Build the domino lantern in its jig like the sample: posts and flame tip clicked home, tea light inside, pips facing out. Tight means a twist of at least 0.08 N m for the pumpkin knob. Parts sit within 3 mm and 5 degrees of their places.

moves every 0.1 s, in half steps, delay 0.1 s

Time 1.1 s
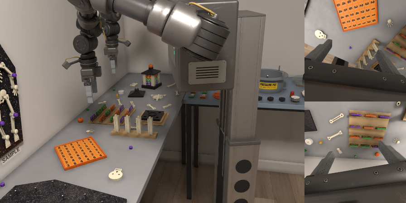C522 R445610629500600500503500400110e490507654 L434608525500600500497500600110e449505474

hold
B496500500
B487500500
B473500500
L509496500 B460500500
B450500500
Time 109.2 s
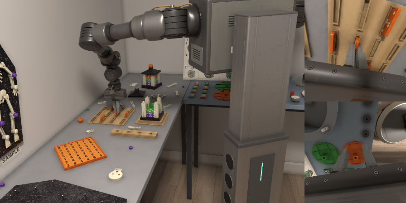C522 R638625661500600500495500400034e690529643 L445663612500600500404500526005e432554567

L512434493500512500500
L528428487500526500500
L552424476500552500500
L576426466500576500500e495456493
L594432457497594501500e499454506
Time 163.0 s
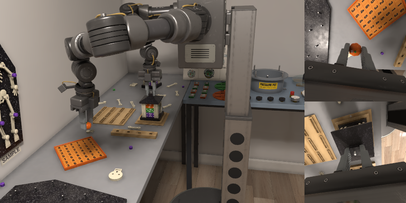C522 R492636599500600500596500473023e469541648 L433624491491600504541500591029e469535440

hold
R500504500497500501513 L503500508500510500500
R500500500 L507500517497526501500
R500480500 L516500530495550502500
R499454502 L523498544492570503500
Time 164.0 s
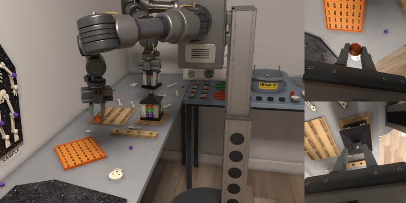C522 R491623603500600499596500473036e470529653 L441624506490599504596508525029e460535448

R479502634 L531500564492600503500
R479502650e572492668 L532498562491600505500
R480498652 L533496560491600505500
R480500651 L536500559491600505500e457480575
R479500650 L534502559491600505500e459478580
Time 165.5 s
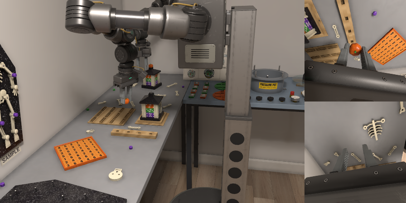C522 R480626685500600499596500473036e520530721 L464624550491600504438497422029e437528505

L534504559491600505500
L533504560493598505500e506502588
L532504562493600505500e515482594
L533504560491602505500e518482591
L532502558491600505500e519492580
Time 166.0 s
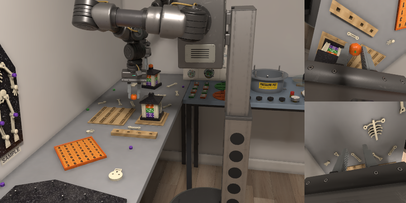C522 R479626684500600499596500473036e520530721 L472626564491599505400491496029e438528527

L534502559492600503500e522502575
L532504558492600503500
L531504560492600503500
L533504560491600505500
L533504560491598505500
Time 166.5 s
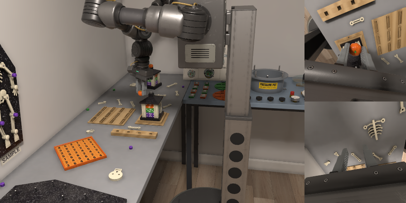C522 R479626684500600499596500473036e520530721 L481627580492600504439491579029e443528545

L534504559491600505500
L531504560491600505500
L529504554492594503500e535494557
L527504549494586504500e530494548
L520502536496564503500e522508533
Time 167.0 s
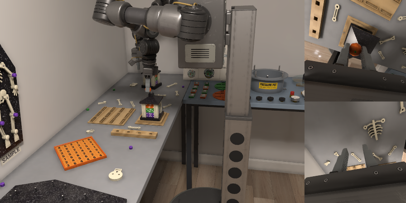C522 R479626684500600499596500473036e520530721 L489628595491600504517498599029e451529561

L515500525497542501500e513514520
L506500510497520501500e506508510
L501500503
hold
hold
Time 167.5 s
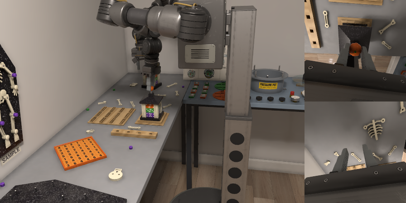C522 R479625684500600499596500473036e520530721 L491628599491600504542500591029e454530566

hold
L499502497
L499506497
L499512497
L498514499
L500514500
L500518500
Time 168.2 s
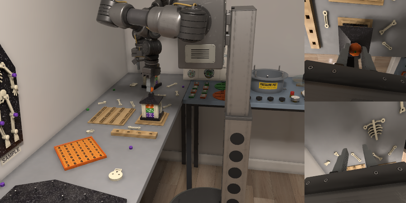C522 R479625684500600499596500473036e520530721 L491630599491600504542500591029e454531566

L500520500
L500522500
L501522498
hold
hold
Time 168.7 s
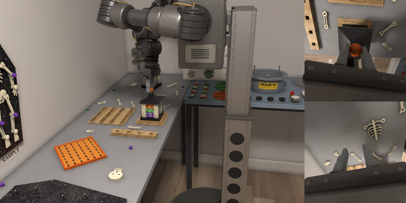C522 R479626684500600499596500473036e520530721 L491630599490599504542500591029e454532566

hold
L504508497
L504502497
L506498496
L507496495499500497500
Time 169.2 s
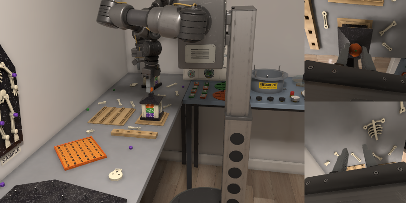C522 R479626684500600499596500473036e520530721 L491631599491599504542500591029e454532566

hold
hold
L503498499
hold
hold
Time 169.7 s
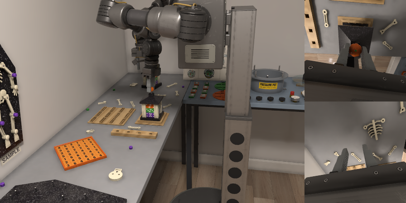C522 R479625684500600499596500473036e520530721 L492630599492600504542500591029e454532565

L500500500
hold
L501504498501502503500
L503506499
L504510497
L504516497
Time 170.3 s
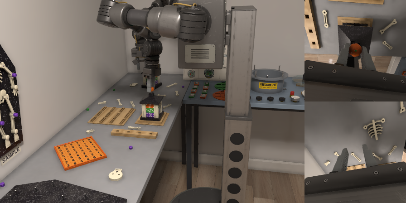C522 R479625684500600499596500473036e520530721 L492630599491599504543500590029e455532566

L504518497
L504520497
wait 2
L504516497
L504512497
L506508496498500495500
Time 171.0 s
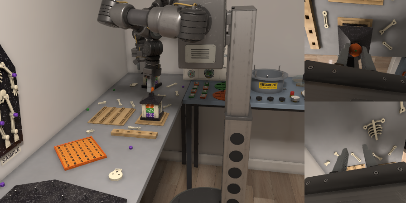C522 R479626684500600499596500473036e520530721 L492630599490599505543500590029e455532566

L508506497498498495500
L508504497
hold
hold
hold
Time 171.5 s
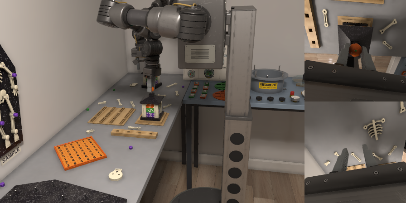C522 R479626684500600499596500473036e520530721 L492630599491600504542500591029e454532566

hold
L505508498
L505512498
L506516496
L506520496499502497500
L506524496
L506526496
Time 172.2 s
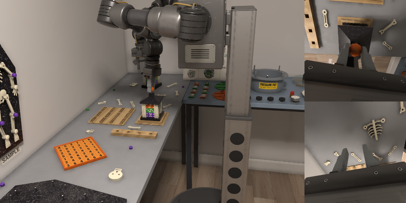C522 R479625684500600499596500473036e520530721 L492630599491599505542500591029e454532566

L506526496
hold
hold
hold
hold
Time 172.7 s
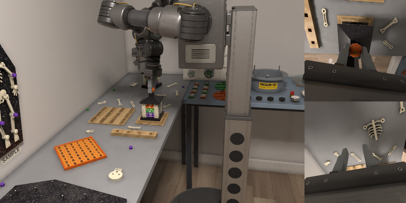C522 R480625684500600499596500473036e520530721 L493631598491600504543500590029e454533566

L500510500
L498500499
L497498501498498499500
L496496500
hold
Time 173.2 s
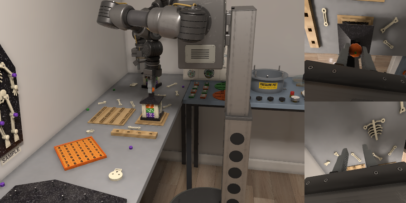C522 R479626684500600499596500473036e520530721 L493631598492600504542500591029e454533566

L498496499
L500498500
hold
hold
L500502500499492497500
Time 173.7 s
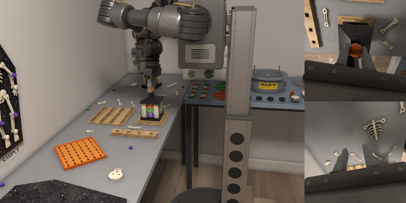C522 R479625684500600499596500473036e520530721 L492630598492600503542500591029e454532566

L500502500499486497500
L498502499499484497500
L498504499501488498500
hold
L500502500500498500500
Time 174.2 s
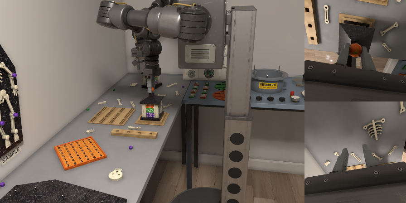C522 R479625684500600499596500473036e520530721 L492631598493600502534500594029e454533565

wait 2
L501500498
L501500498
L501502498
L501504498
L503506499
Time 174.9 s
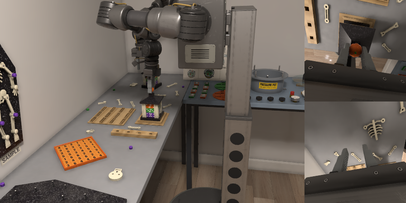C522 R479625684500600499596500473036e520530721 L492631598493600502533500595029e454533565

L503508499
hold
L500510500
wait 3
L501506498
L501504498
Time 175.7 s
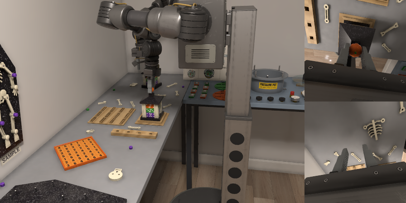C522 R480625684500600499596500473036e520530721 L492631598493600502533500594029e454533565

L503504499
hold
hold
hold
L502500501
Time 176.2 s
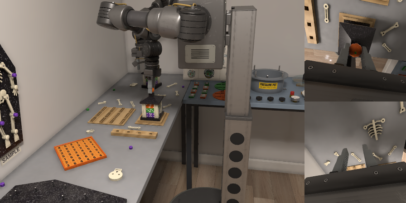C522 R479625684500600499596500473036e520530721 L492632598493600502533500594029e454534566

hold
hold
hold
L501502498
L501506498
L501508498
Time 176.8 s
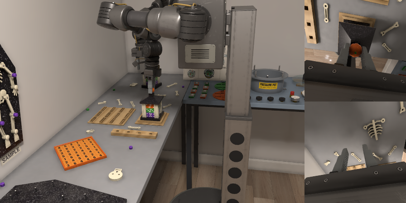C522 R479625684500600499596500473036e520530721 L493632598493600502533500594029e454534566

L500508500
L500506500
hold
hold
L501502498498500499512
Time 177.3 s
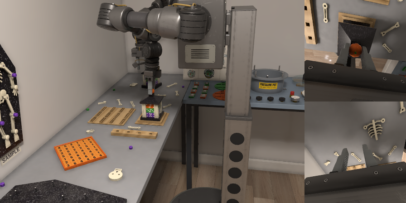C522 R479625684500600499596500473036e520530721 L492633598493600503533500594029e454535566

hold
hold
hold
L500498500500494500500
L500498500502484501500
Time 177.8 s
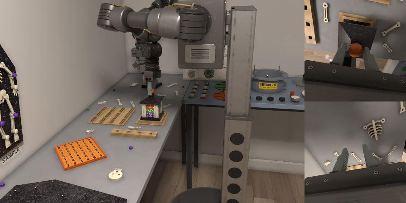C522 R479626684500600499596500473036e520530721 L493633598494600502532500595041e454535566

L500500500503466499500
L500500500504446497500
L500500500504430497500
L501500498504420497500
L501500498504418497500
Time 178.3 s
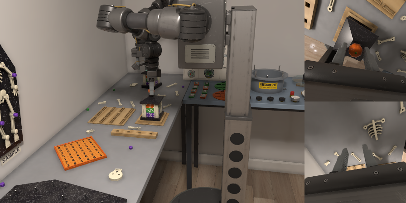C522 R479625684500600499596500473036e520530721 L492633598494600502492498600041e453537565

L500498500505418498500
L500498500505418498500
L501500498504416497500e500492500
L501500498504418497500e503480504
L500500500504416497500
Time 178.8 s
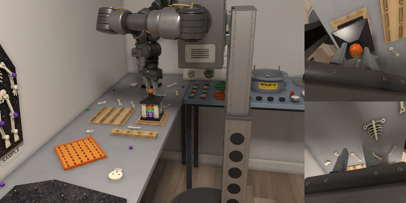C522 R479625684500600499596500473036e520530721 L492633598495600502429496570041e452539564

L500500500504416497500
L500498500504416497500
L500498500504418497500
Re500502500 L500500500504418497500e499506497
L501500498503418499500e502496501
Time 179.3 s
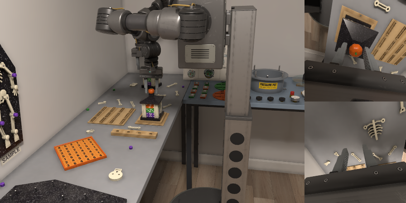C522 R479625684500600499596500473036e520530721 L493633598497600502400496506041e452539563

L501500498503418499500e505480507
L500500500502416496500
L500500500502418496500
L500500500502416496500
L500498500503416499500
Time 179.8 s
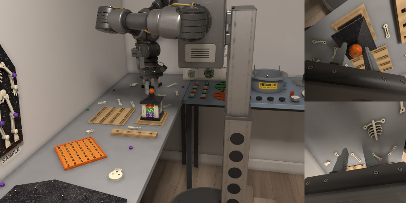C522 R479626684500600499596500473036e520530721 L493633598498600501420499440041e452538563

Re502500501 L498498499503416499500e498504499
L501500498501418498500
Re502500501 L500500500501418498500e504482506
L502500501501416498500
L500498500501416498500
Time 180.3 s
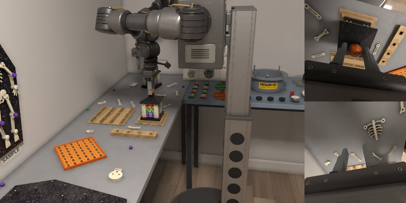C522 R479625684500600499596500473036e520530721 L492633598498600501480501402041e452538563

L501498498501416498500e499504497
L499498497501418498500
L501500498501418498500
Re500498500 L500500500501416498500e498504499
L500500500500418500500e504484506
